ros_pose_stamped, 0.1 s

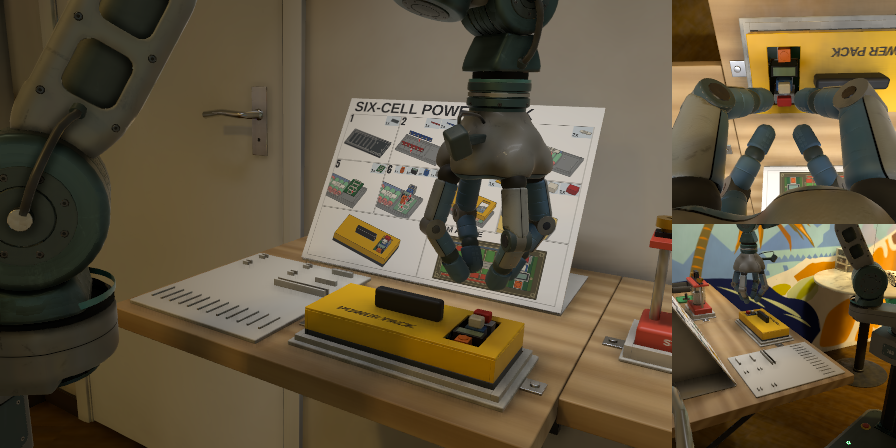R 351 -497 912, 0 0 -100, 90 43 0, 34, tips 0 -26 158, 26 0 158, 0 26 158, -26 0 157. Base. Camera -248 -485 1095, 94 23 -24, 24 -97 2
pose: {position: {x: 0.3512, y: -0.4974, z: 0.9118}, orientation: {x: 0.536, y: 0.844, z: -0.001, w: 0.000}}
gripper: {position: 0.0337}
thumb: {thumb_x: 0.0000, thumb_y: -0.0264, thumb_z: 0.1577}
index: {index_x: 0.0263, index_y: 0.0000, index_z: 0.1576}
middle: {middle_x: 0.0000, middle_y: 0.0263, middle_z: 0.1577}
ring: {ring_x: -0.0260, ring_y: 0.0000, ring_z: 0.1572}
base: {forward: 0.0000, left: 0.0000, turn_left: 0.000}

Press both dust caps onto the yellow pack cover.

pose: {position: {x: 0.3513, y: -0.4977, z: 0.9392}, orientation: {x: 0.536, y: 0.844, z: -0.001, w: 0.001}}
gripper: {position: 0.0497}
thumb: {thumb_x: 0.0000, thumb_y: -0.0369, thumb_z: 0.1577}
index: {index_x: 0.0368, index_y: 0.0000, index_z: 0.1576}
middle: {middle_x: 0.0000, middle_y: 0.0368, middle_z: 0.1577}
ring: {ring_x: -0.0365, ring_y: 0.0000, ring_z: 0.1572}
